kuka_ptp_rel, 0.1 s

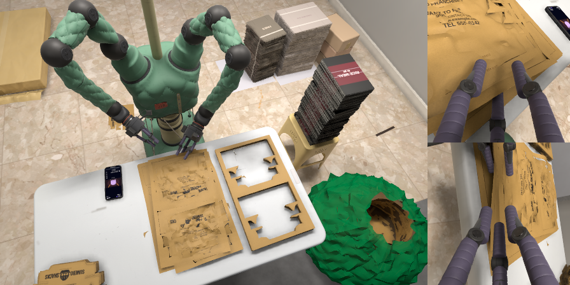R joints 36 2 72 107 113 50 -110, 379 -119 824, 66 59 -47, 35 31 88, 19. L joints 11 37 51 101 133 56 27, 459 -13 783, 59 -69 -43, -25 -66 71, 35. Torso joints 212. Camera 1064 -86 1989, -45 18 -87, 30 95 4

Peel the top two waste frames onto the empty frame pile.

L: PTP_REL {A1 -0.12, A2 -0.23, A3 -0.05, A4 0.18, A5 0.09, A6 -0.08, A7 0.10}
L: GRIP(2.6)
